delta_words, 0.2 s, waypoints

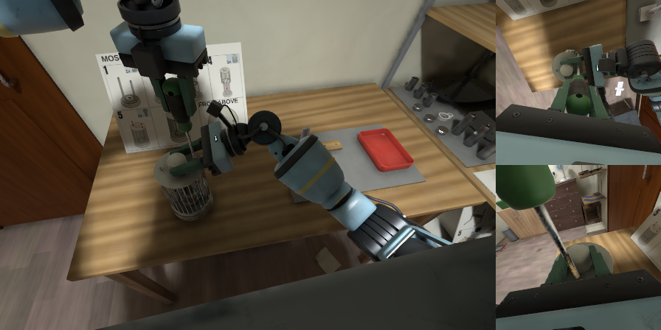R -158 393 313, -93 31 -18, -19 1 98, 40. L -117 241 317, 0 100 1, 97 1 -25, 32. Base. Head -12 52. Camera 1338, 0 79 61, 100 0 0

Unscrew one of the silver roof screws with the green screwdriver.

R right 0 tipaway 0 close 39 L left 1 up 1 cw 28 close 32 B500500500
